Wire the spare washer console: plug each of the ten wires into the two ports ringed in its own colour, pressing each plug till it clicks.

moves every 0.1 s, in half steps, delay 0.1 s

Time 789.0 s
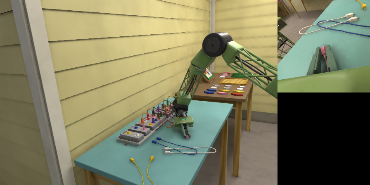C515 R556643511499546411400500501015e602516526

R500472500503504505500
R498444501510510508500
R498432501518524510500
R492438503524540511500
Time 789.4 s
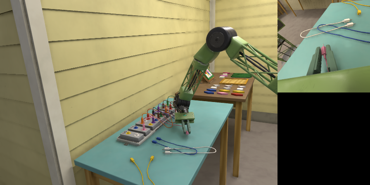C515 R556634511489552415401495510015e609504521

R492440503529550512500
R492442503533552510500
R490444506533552507500
R490442511534552505500
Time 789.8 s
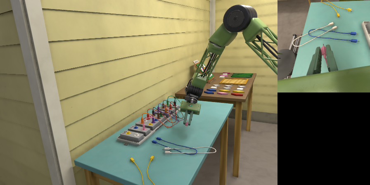C515 R554621512456567440412482544015e627482506

R486444519534552502500
R479448530534552502500
R471460544533552500500
R463472554531552497500
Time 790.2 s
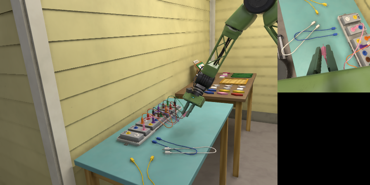C515 R550610519439577479435467568015e638467488

R460484561528552492500
R457492563527552490500
R459496562524552489500
R460498561519550488500
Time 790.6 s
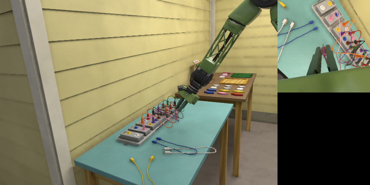C515 R542607532445581518462456581015e635465479

R460496561516550488500
R460498563515552486500
R458494565511554484500
R458494565506556484500
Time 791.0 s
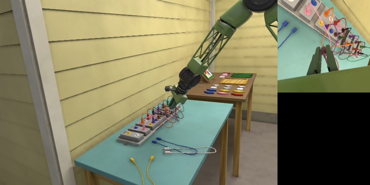C515 R535607545466583543490451587015e624470477

R459498562501556487500
R461498558500556488500
R463498554495554489500
R466500550491550489500
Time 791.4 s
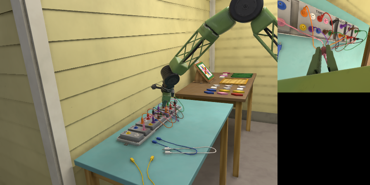C515 R527606558495586550522452585015e610480482

R472500549487546491500
R474500545484544494500
R474500540482542495500
R474500538481538496500
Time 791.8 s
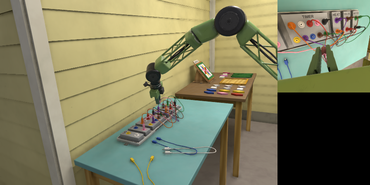C515 R521605567515592537548460578015e600493492

R476500537477534498500
R476500537476532499500
R474504533474530500500
R475506532474528500500
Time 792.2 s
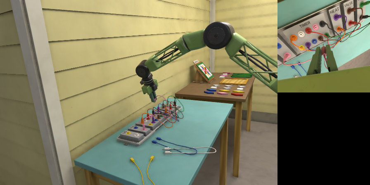C515 R516606575523596515566473570015e592508504

R477510531472526501500
R478520528469522500500
R482532523464518499500
R485542517461518499500
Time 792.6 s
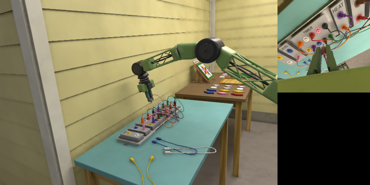C515 R511609581523597489578489562015e587527519

R490558511465514496500
R497570502471508495500
R499570498480504494500
R500560500490502495500
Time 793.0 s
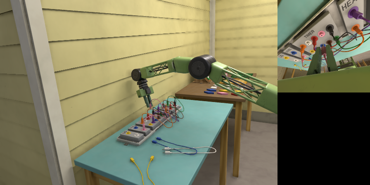C515 R510623582524591466582500557015e582548531

R500540500496500498500
R502518499
R502502499500500500500
R501498502
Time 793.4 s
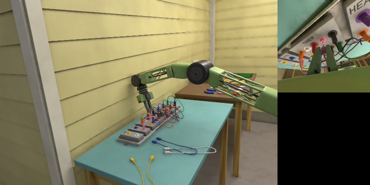C515 R510628582525590464582500557015e581552532

hold
hold
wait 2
R499504498
R499510498
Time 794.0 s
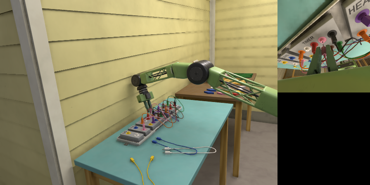C515 R510628582525590464582500557015e581552532

R499514498
R500516500
R500516500
R500518500
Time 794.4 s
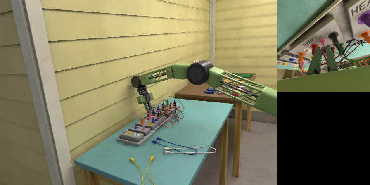C515 R510631582525590464582500557015e581553532

R500522500
R499526498
R499530498
R499532498
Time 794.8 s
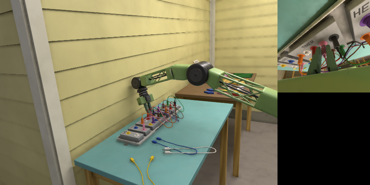C515 R510633582525590464582500557015e580555533

R500528500
hold
hold
R499512498
